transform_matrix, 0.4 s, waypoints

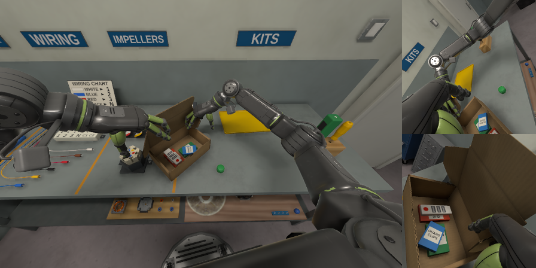R 557 -110 133, 3 10 -99, 18 98 11, 96, tips 15 -12 123, 23 104 125, 6 109 125, -10 40 66, -22 39 59. L 354 76 292, 14 -14 -98, -26 95 -17, 96, tips 15 10 123, 24 -102 125, 7 -104 125, -10 -41 66, -22 -39 60. Base. Head -12 46. Camera 102 -17 567, 68 -14 -72, -21 -98 0
right matrix: -0.984 0.175 0.030 0.557 0.177 0.979 0.103 -0.110 -0.011 0.107 -0.994 0.133; gripper: 0.096; thumb: 0.015 -0.012 0.123; index: 0.023 0.104 0.125; middle: 0.006 0.109 0.125; ring: -0.010 0.040 0.066; little: -0.022 0.039 0.059
left matrix: -0.957 -0.256 0.137 0.354 -0.274 0.952 -0.137 0.076 -0.095 -0.169 -0.981 0.292; gripper: 0.096; thumb: 0.015 0.010 0.123; index: 0.024 -0.102 0.125; middle: 0.007 -0.104 0.125; ring: -0.010 -0.041 0.066; little: -0.022 -0.039 0.060
base: 0.000 0.000 0.000
head: -0.208 0.803

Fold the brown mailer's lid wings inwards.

right matrix: -0.968 0.251 0.010 0.548 0.250 0.960 0.124 -0.128 0.021 0.123 -0.992 0.125; index: 0.024 0.106 0.125; middle: 0.006 0.106 0.126; ring: -0.010 0.041 0.068; little: -0.021 0.039 0.059
left index: 0.024 -0.104 0.125; little: -0.021 -0.039 0.060
